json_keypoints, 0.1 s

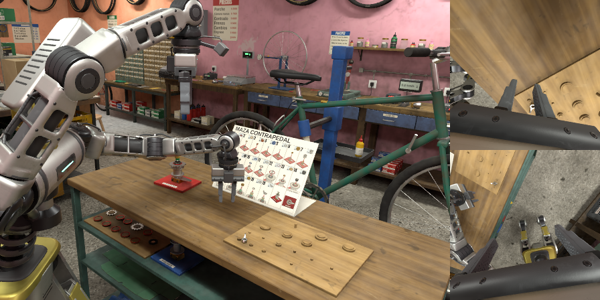R 404 26 497, 0 0 -100, 0 -100 0, 110. L 528 305 114, 0 0 -100, 100 2 0, 32. Base. Camera 454 -848 661, 5 95 -31, 100 -4 3
{"right": {"points": [403.4, 25.7, 617.0, 403.6, 90.8, 497.1, 403.5, -39.2, 497.0]}, "left": {"points": [528.1, 305.1, 233.6, 553.8, 305.8, 113.6, 502.2, 304.7, 113.6]}, "base": [0.0, 0.0, 0.000]}

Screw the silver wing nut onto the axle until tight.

{"right": {"points": [403.5, 25.8, 617.0, 403.6, 90.9, 497.1, 403.6, -39.1, 496.9]}, "left": {"points": [552.0, 260.2, 222.6, 578.2, 263.1, 102.7, 527.1, 256.2, 102.5]}, "base": [0.2, -0.1, 0.000]}
